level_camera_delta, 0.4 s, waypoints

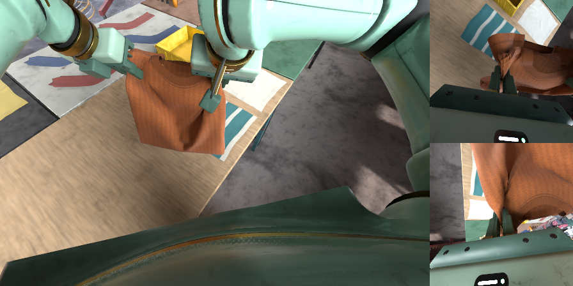R 10 253 303, -8 87 49, -99 -13 5, 7. L -189 255 334, 22 86 46, 97 -13 -21, 7. Base. Camera 1390, 0 87 49, 100 0 0

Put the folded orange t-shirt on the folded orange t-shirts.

R529489531500477500498 L528489491498477501498 B500500500
